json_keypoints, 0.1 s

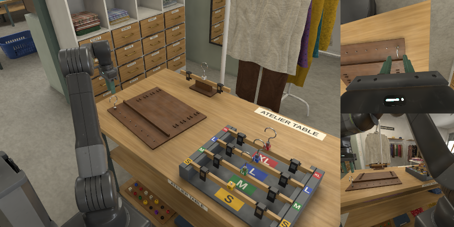R 496 451 136, 0 -1 -100, 20 98 -1, 32. Base. Camera -177 -564 834, 59 54 -59, 65 -76 -5
{"arm": {"points": [496.2, 452.2, 256.2, 490.8, 426.0, 136.4, 500.9, 476.6, 136.0]}, "base": [0.0, 0.0, 0.000]}

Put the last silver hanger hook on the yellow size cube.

{"arm": {"points": [495.6, 453.2, 243.2, 491.6, 427.4, 123.2, 500.4, 478.3, 123.1]}}
